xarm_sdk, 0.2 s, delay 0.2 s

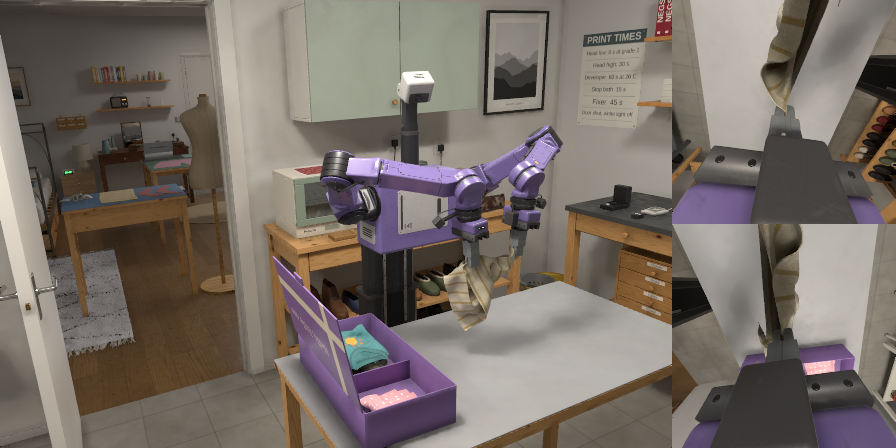R 476 -83 292, 0 11 -99, 100 0 0, 3. L 478 73 292, 0 -11 -99, -100 0 0, 2. Base. Camera 1524 -966 786, -87 40 -27, 43 90 -5
right.set_servo_cartesian([476.4, -83.3, 291.8, 179.9, -6.3, 89.9])
right.set_gripper_position(28)
left.set_servo_cartesian([477.6, 73.1, 291.7, -179.9, -6.3, -90.1])
left.set_gripper_position(18)
base.move(0.0, 0.0, 0.0)

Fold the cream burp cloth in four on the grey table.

right.set_servo_cartesian([476.7, -94.2, 292.5, 179.9, -6.1, 89.9])
right.set_gripper_position(52)
left.set_servo_cartesian([477.5, 73.2, 291.5, -180.0, -6.2, -90.1])
left.set_gripper_position(0)
